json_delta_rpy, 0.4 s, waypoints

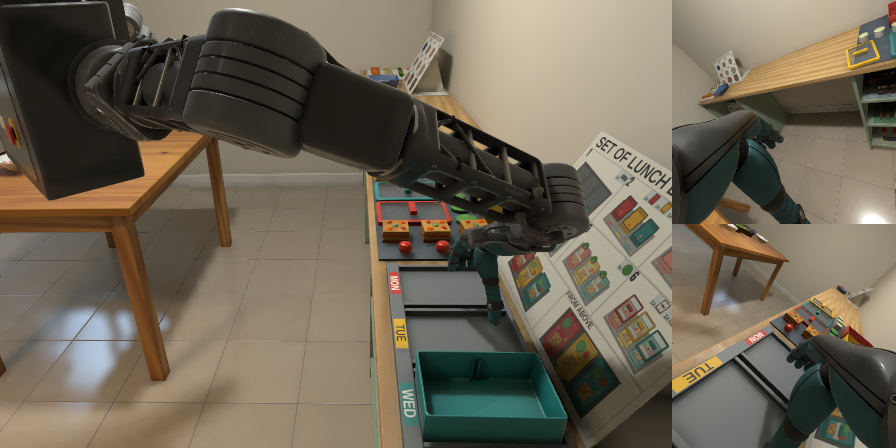R 351 -600 79, 1 5 -100, 51 86 4, 96, tips 15 -20 119, 21 113 120, 4 113 121, -13 114 118. L 379 381 237, 0 0 -100, -100 0 0, 96, tips 15 12 123, 21 -106 124, 4 -106 125, -13 -107 122. Base. Camera -197 -916 495, 59 67 -44, 74 -67 -3

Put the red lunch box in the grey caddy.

{"right": {"position": {"x": 0.8, "y": 1.4, "z": -0.6}, "rotation": {"roll": -0.1, "pitch": 0.0, "yaw": 0.0}, "index": {"index_x": 0.0, "index_y": 0.7, "index_z": 0.2}, "middle": {"middle_x": 0.0, "middle_y": -0.2, "middle_z": 0.6}, "ring": {"ring_x": 0.1, "ring_y": 0.0, "ring_z": 0.0}}, "left": {"position": {"x": 0.9, "y": 1.2, "z": 0.3}, "rotation": {"roll": 0.1, "pitch": 0.0, "yaw": 0.0}}, "base": {"forward": 16.7, "left": -15.9, "turn_left": 13.3}}
